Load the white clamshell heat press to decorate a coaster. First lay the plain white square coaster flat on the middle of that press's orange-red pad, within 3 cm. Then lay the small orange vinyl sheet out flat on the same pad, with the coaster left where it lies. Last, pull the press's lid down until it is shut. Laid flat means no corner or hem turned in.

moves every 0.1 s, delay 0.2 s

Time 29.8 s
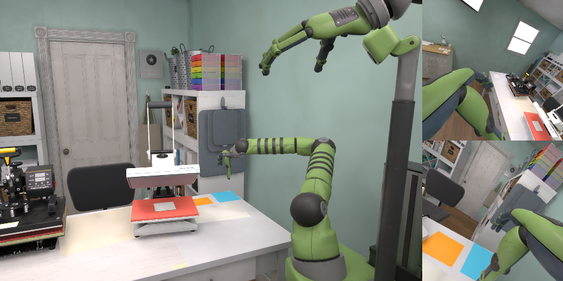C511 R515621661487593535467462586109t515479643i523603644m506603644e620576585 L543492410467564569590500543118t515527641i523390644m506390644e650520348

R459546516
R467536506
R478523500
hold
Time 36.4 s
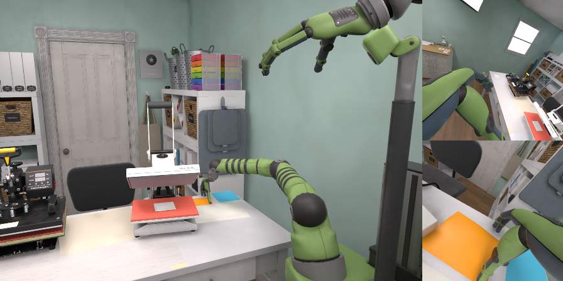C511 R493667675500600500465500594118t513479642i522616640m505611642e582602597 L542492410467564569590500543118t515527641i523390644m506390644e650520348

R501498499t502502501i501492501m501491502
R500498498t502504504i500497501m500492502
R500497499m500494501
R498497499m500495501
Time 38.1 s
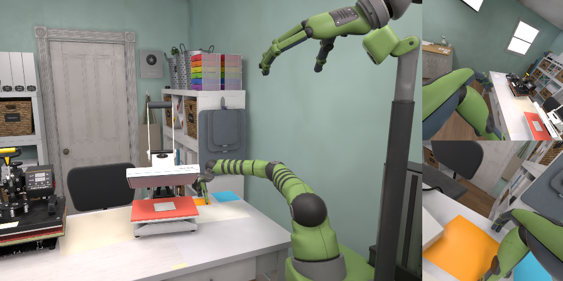C511 R487667676499600501465499594110t514478642i523603644m506603643e577603597 L542492410467564569590500543118t515527641i523390644m506390644e650520348

Rm500500501
hold
hold
R503502499t502501500
R507502500
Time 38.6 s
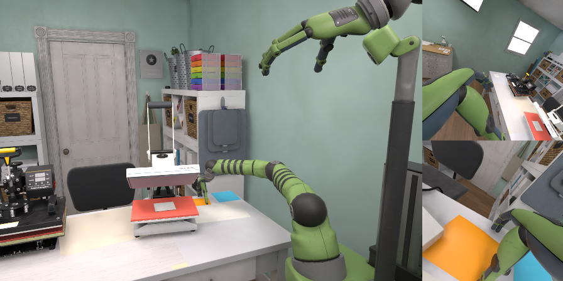C511 R487667676499600501465499594109t514478643i523603644m506603644e576603597 L542492410467564569590500543118t515527641i523390644m506390644e650520348

R511502500
R514502501m499501500
R515502501t499501500
R514502501
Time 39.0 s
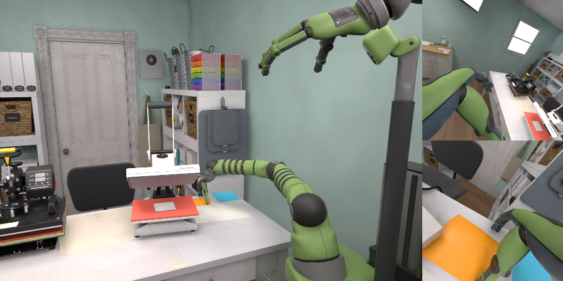C511 R489667676499600501465498594109t517479643i523603644m507604644e579603597 L542492410467564569590500543118t515527641i523390644m506390644e650520348

R511502501
Rt498501500m499499501
Rt498501500
Rm499498501
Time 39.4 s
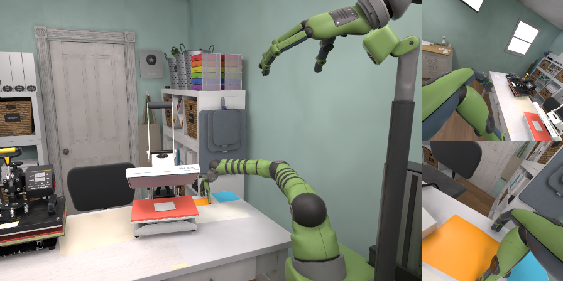C511 R492667676499600501465498594109t516479643i523603644m506604644e581603597 L542492410467564569590500543118t515527641i523390644m506390644e650520348

hold
Rm499498500
R502500499m499498500
R502496499t499500500
R501493498m500498500
R500491496500501500500
R497492492500502500500m501500500
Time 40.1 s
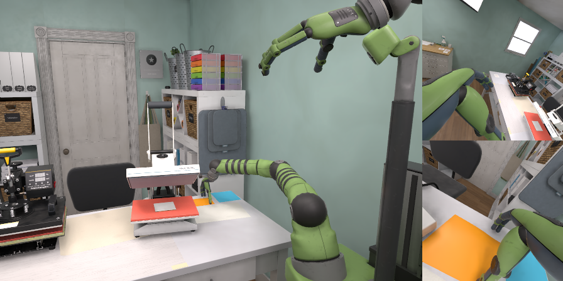C511 R492667676499600501465499594108t515480643i523603644m505603644e582602597 L542492410467564569590500543118t515527641i523390644m506390644e650520348

R494495489500503500500t500499500m501501500
R493499488500503500500
R494504489t501500500
R496506493
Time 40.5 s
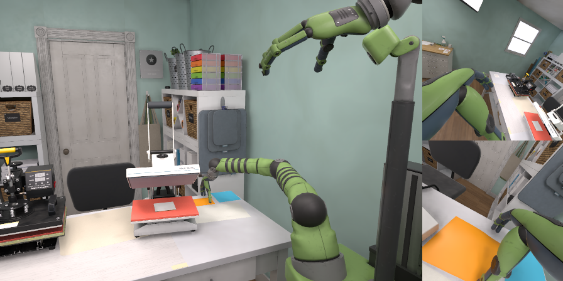C511 R491665674499600501467499594109t514479643i523603644m506602644e581601597 L542492410467564569590500543118t515527641i523390644m506390644e650520348

R498507496500501500500
R499505498
R500503499
hold
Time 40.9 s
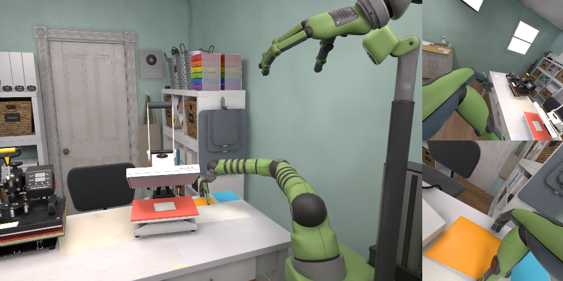C511 R490667672499600501469499595109t515479643i523603644m506603644e581601597 L542492410467564569590500543118t515527641i523390644m506390644e650520348

hold
Rt500504502i500485501
Ri502480501m500483500
Ri506481501
Rt501504501i505482500
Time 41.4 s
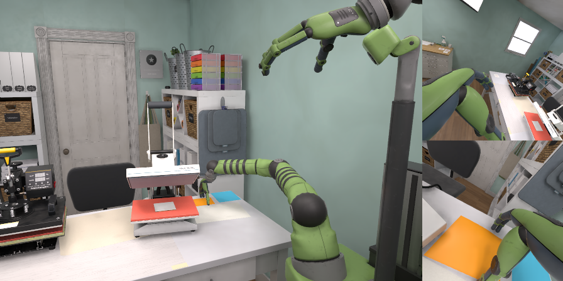C511 R490667672499600501469499595104t515480643i523597645m506602644e581601597 L542492410467564569590500543118t515527641i523390644m506390644e650520348

Ri504484500
Rt501504501i503485500
Ri501489501
Ri501495501
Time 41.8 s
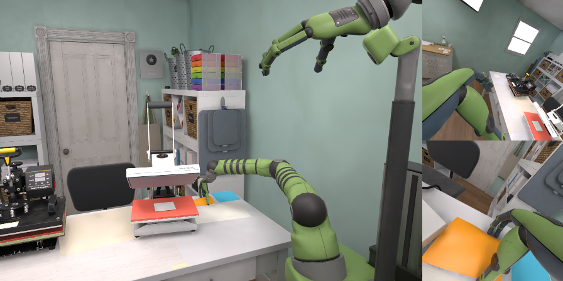C511 R490667672499600502469498595085t515482644i530578645m506586644e581601597 L542492410467564569590500543118t515527641i523390644m506390644e650520348

Rt500503500i499494500
hold
hold
R503503498
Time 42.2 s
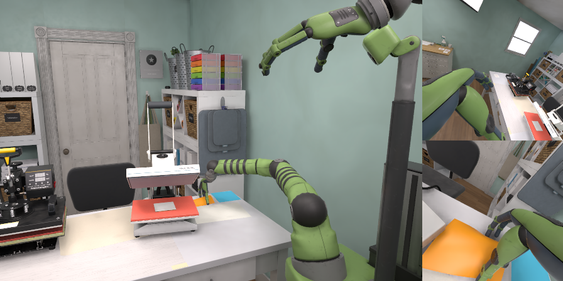C511 R490667673499600502469498595081t516483644i532573646m506586644e581601597 L542492410467564569590500543118t515527641i523390644m506390644e650520348

R505503499
R507503499
R509502500t500502501
R510502501
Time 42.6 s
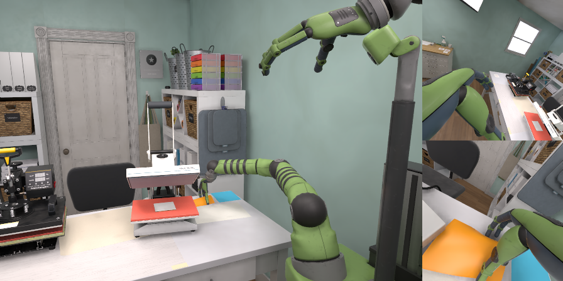C511 R490667672499600502469498595080t516484644i532572646m506586644e582601597 L542492410467564569590500543118t515527641i523390644m506390644e650520348

R509501502
R507501501i499495500
Ri500494500
Ri500492500
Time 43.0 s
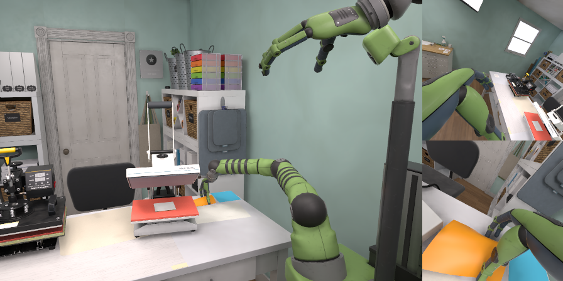C511 R492667673499600502469498595078t516484644i531569645m506586644e583601597 L542492410467564569590500543118t515527641i523390644m506390644e650520348

Ri499492499
Ri499492499
Ri499493499
Ri499493499
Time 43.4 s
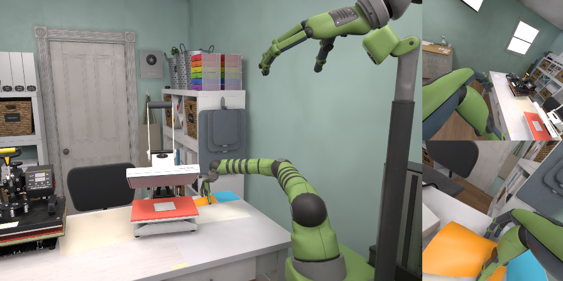C511 R493667673499600502469498595075t516485644i532563645m506586644e584601597 L542492410467564569590500543118t515527641i523390644m506390644e650520348

R501501499i499493499
Ri498493499
Ri498493499
Ri498493499
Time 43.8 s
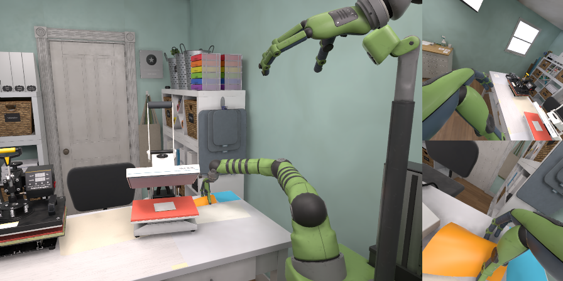C511 R493667673499600501469499595072t516484644i532557645m506586644e583601597 L542492410467564569590500543118t515527641i523390644m506390644e650520348

Ri498493499
Ri498493499
Ri498494499
hold
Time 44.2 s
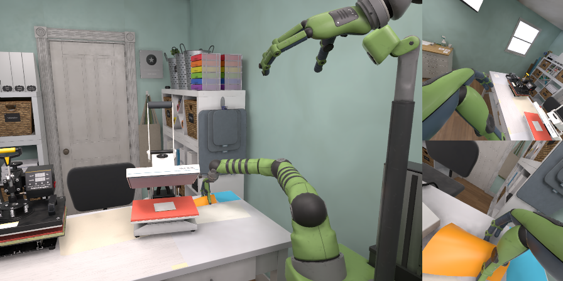C511 R493667673499600501469499595068t516484644i530550644m506586644e583601597 L542492410467564569590500543118t515527641i523390644m506390644e650520348

hold
Rt501504501i497495498m500497500
Rt501511500i499499497m500488501
Ri500504499m501490503
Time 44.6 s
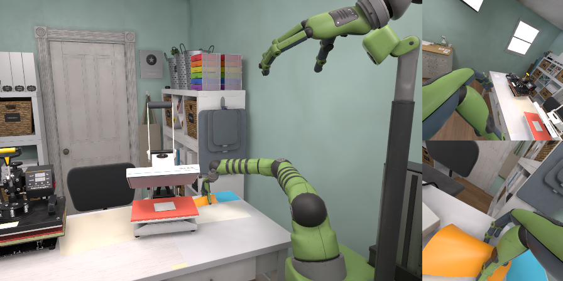C511 R493667673499600501469499595066t516484644i529546644m506586644e583601597 L542492410467564569590500543118t515527641i523390644m506390644e650520348

Rt501512501i501506501m500490502
Rt501507501i500504501m501491503
Ri500501501m500491503
Rm500491502
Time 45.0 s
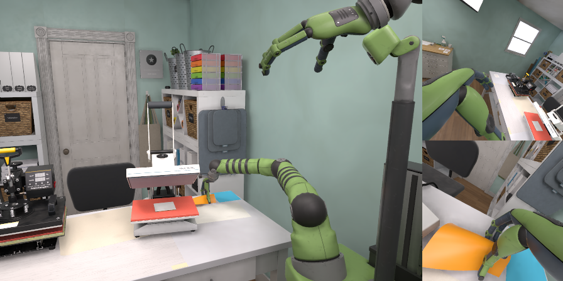C511 R493667673499600502469498595051t517496644i530552644m507573646e583600597 L542492410467564569590500543118t515527641i523390644m506390644e650520348

Rm500488500
hold
hold
Rm499496500
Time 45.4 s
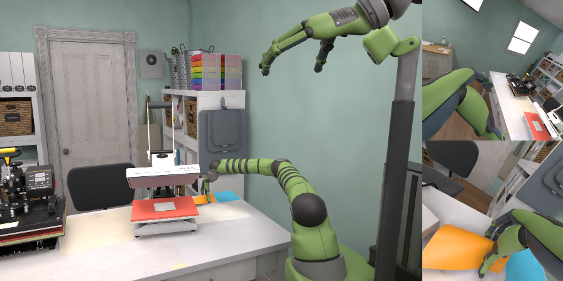C511 R493666673499600502469498595045t517497644i531554645m507561647e584600597 L542492410467564569590500543118t515527641i523390644m506390644e650520348

Rm499495500
Rm500494500
R501502498m500494500
R502501498m500494500
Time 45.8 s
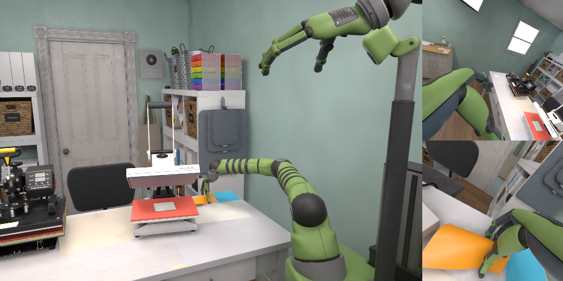C511 R493666673499600502469498595042t517497644i531554645m506555646e583600597 L542492410467564569590500543118t515527641i523390644m506390644e650520348

R503498499m500494500
R504493500m500495500
R505487500
R505479500i498499499
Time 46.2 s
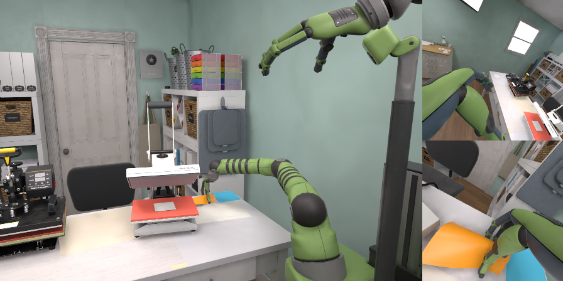C511 R494666673500600501469499595039t517497644i530553645m507549646e584600597 L542492410467564569590500543118t515527641i523390644m506390644e650520348

R505474500i496500499
R505473500i496501499
R504474500i496501500e503492499
R503480500i497500500e502494499
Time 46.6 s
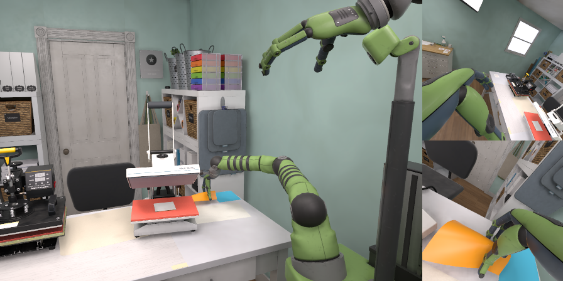C511 R495660674499600501469499595039t517497644i527554644m507548646e585596597 L542492410467564569590500543118t515527641i523390644m506390644e650520348

R502487500
Ri498500500
hold
hold
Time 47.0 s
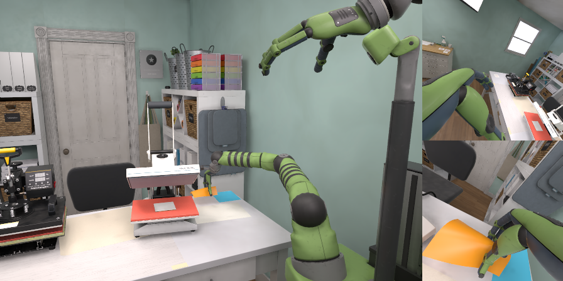C511 R496655674499600501469499595039t517497644i524555644m507548646e586595597 L542492410467564569590500543118t515527641i523390644m506390644e650520348

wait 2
Ri500496499
hold
Ri500497500
hold
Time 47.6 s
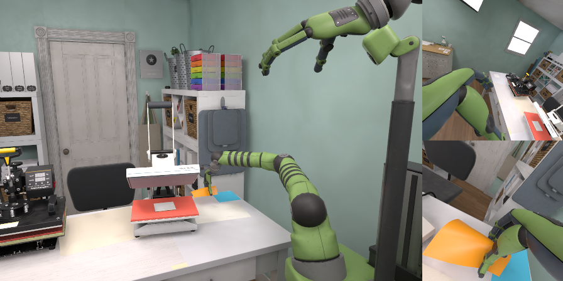C511 R496655674500600501469499595038t517497644i523553644m507548646e586595597 L542492410467564569590500543118t515527641i523390644m506390644e650520348

hold
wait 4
R504493496
R507487491
R512478482501501500500
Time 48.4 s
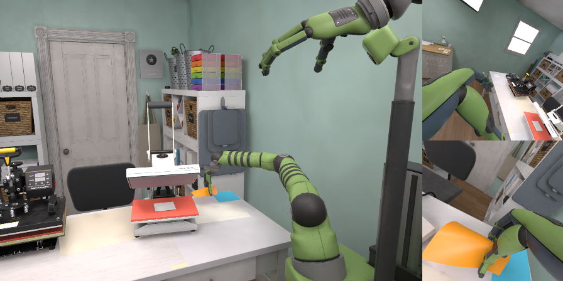C511 R496655674500600501469499595038t517497644i523552644m507548646e586595597 L542492410467564569590500543118t515527641i523390644m506390644e650520348

R514472472501502500500
R515469462502503501500
R515467455502504501500e530469490
R514468450503505501500e529468488
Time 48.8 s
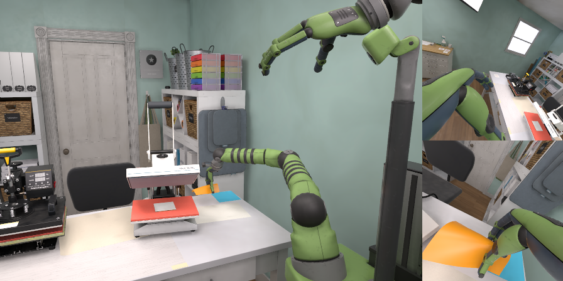C511 R500647667499600503471497596038t517497644i523552644m507548646e593587595 L542492410467564569590500543118t515527641i523390644m506390644e650520348

R514468449503506500500e527468486
R514469447503507500500e524468485
R513470446503507500500
R513473444502508501500
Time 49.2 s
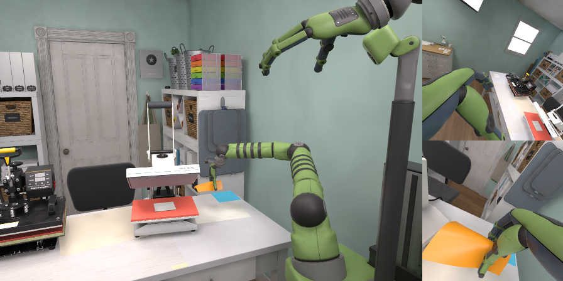C511 R504637652498600507476493597038t517497644i523552644m507548646e603577591 L542492410467564569590500543118t515527641i523390644m506390644e650520348

R513475443502509500500
R513477442501510500500e511471484
R513480441500511500500e507473485
R513482440500513500500e504476487
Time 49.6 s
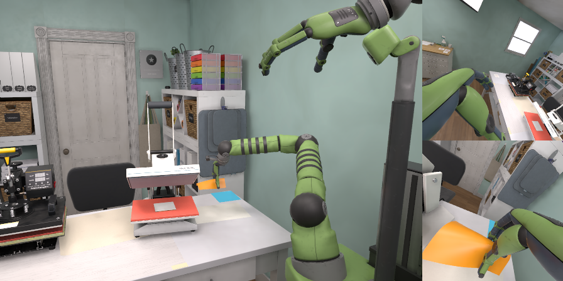C511 R508629635498600510486490598038t517497644i523552644m507548646e608567585 L542492410467564569590500543118t515527641i523390644m506390644e650520348

R513485439499514500500e500476487
R513487438499515499500e496477488
R512488437499515499500e493477488
R512488437499515499500e490478489
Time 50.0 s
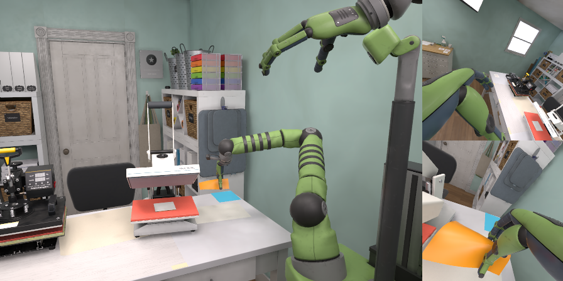C511 R512625616499600510500490600038t517497644i523552644m507548646e609560581 L542492410467564569590500543118t515527641i523390644m506390644e650520348

R512488437499515499500e488478489
R510489438499515499500e484469483
R506491438500514499500e477461476
R496494438502511499500
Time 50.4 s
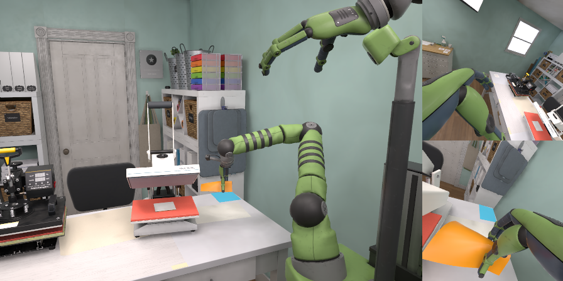C511 R516621596501600510516490598038t517497644i523552644m507548646e606552577 L542492410467564569590500543118t515527641i523390644m506390644e650520348

R486498440504508499500
R474502446506503499500
R465506453507500498500e435471478
R458510461508496498500e430472472
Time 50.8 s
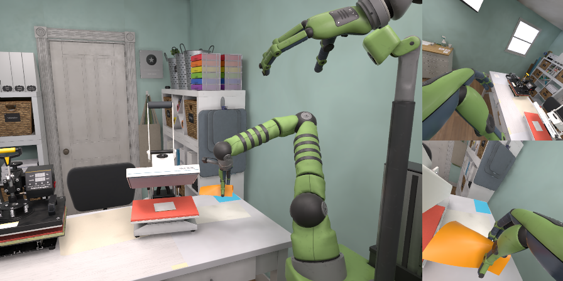C511 R513620578502599513525486596038t517497644i523552644m507548646e594540569 L542492410466564569590500543118t515527641i523390644m506390644e650520348

R454512468509494498500e429472463
R458511476509493499500e439472457
R465508481508494499500e450476458
R471506486506494500500e461486470
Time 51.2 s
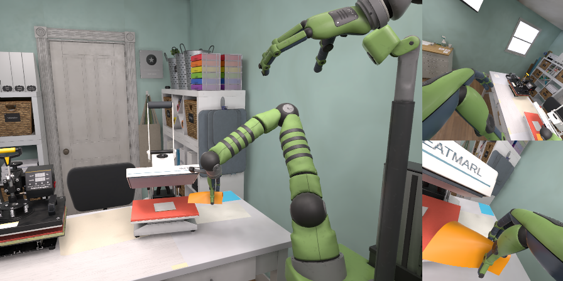C511 R499624568504597523520477595038t517497644i523552644m507548646e572530558 L542492410466564569590500543118t515527641i523390644m506390644e650520348

R474505488506495500500e466501490
R472506489506494500500e465520512
R469507489507494499500e462533526
R465509489509493499500e457536524
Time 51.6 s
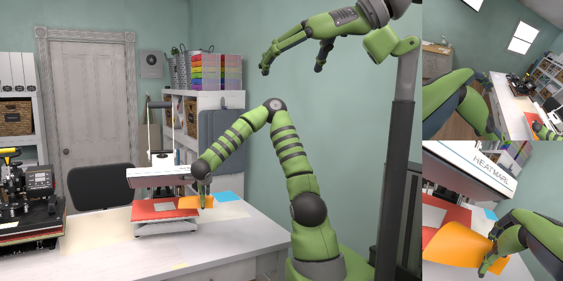C511 R490626564503595530514470594038t517497644i523552644m507548646e559529553 L542492410466564569590500543118t515527641i523390644m506390644e650520348

R460509491511493499500e452531512
R457509495514492499500e450524498
R457506501515492499500e453521493
R459504507517492500500e459522495
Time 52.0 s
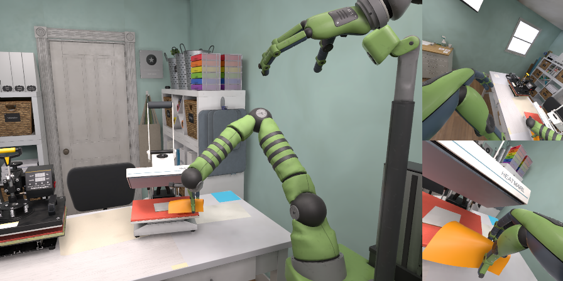C511 R478629562502591540507460591038t517497644i523552644m507548646e545539558 L542492410466564569590500543118t515527641i523390644m506390644e650520348

R463501513517492500500
R466501517517493501500
R468500519516493501500
R472501519514494501500e480525507
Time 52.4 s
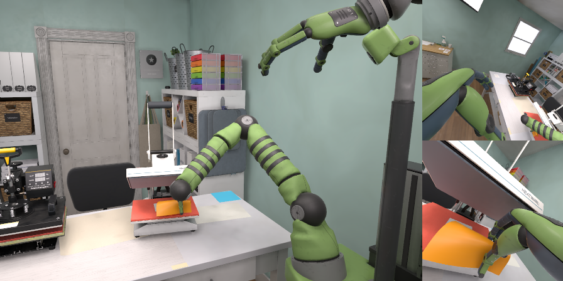C511 R465629566499583556499444583038t517497644i523552644m507548646e533546557 L542492410467564569590500543118t515527641i523390644m506390644e650520348

R478503519511495501500
R485505518508497501500
R491507516
R495506512
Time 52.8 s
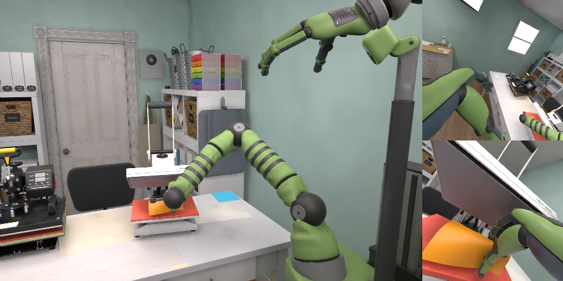C511 R457630573496575566495433574038t517497644i523552644m507548646e528553559 L542492410467564569590500543118t515527641i523390644m506390644e650520348

R498504508501499500500
hold
hold
hold
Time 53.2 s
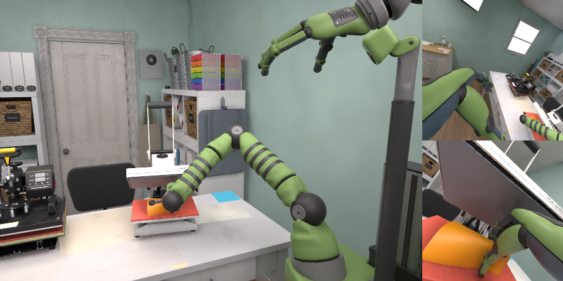C511 R455632576495573568495432573038t517497644i523552644m507548646e527555560 L542492410467564569590500543118t515527641i523390644m506390644e650520348

hold
hold
hold
R503498500
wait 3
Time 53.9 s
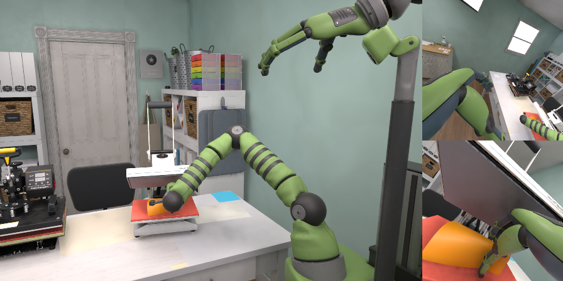C511 R455632576495573568494432573038t517497644i523552644m507548646e528555561 L542492410467564569590500543118t515527641i523390644m506390644e650520348

R501499499
hold
Ri500505500m499499498
Ri498509499m499510499
Ri498509499
Ri499510500m500509499
Ri501512500m500509498
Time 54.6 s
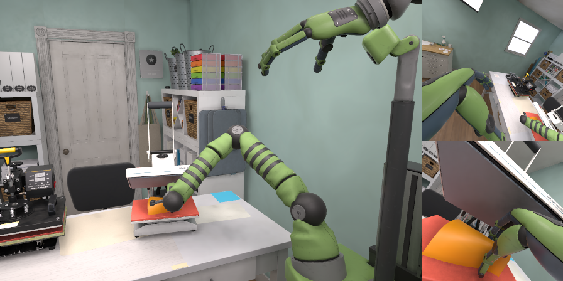C511 R455632576495573568494432573044t517497644i522559644m506554645e528555561 L542492410467564569590500543118t515527641i523390644m506390644e650520348

Ri501513501m500509498
Ri501513500m500511499
Ri501511500m500512500
Rm500513500
